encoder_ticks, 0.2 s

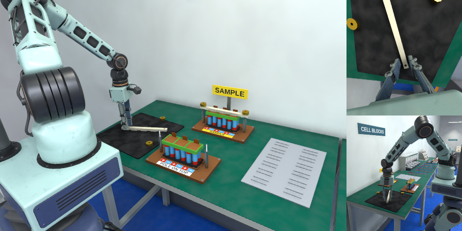R joints 106 -53 129 112 60 46 -130, 405 255 817, 0 0 -100, -89 -46 0, 29. Torso joints 354. Base. Camera -180 -523 1300, 68 59 -44, 63 -78 -6
3258,1444,3520,3324,2728,2569,570,29,354,0,0,2048

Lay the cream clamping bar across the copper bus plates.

3252,1427,3511,3323,2751,2575,555,29,354,0,0,2048
